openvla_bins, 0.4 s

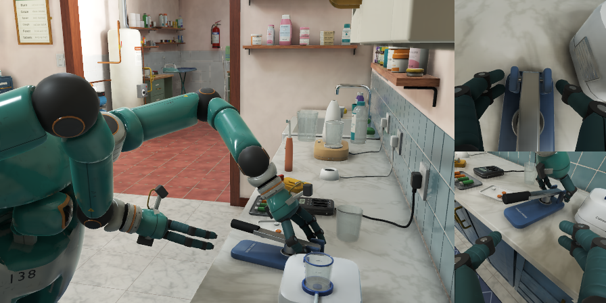R -60 186 953, 87 29 40, 41 3 -91, 80, tips 0 -49 145, 12 48 147, -12 48 146. L 189 217 965, 55 83 -8, -44 21 -87, 71, tips 0 45 145, 12 -43 146, -12 -44 146. Camera 1333, 0 -97 -24

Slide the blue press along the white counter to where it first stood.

128 128 128 128 128 128 162 128 128 128 128 128 128 128 128 128 115 83 129 128 128 128 146 128 128 128 128 128 128 128 128 128
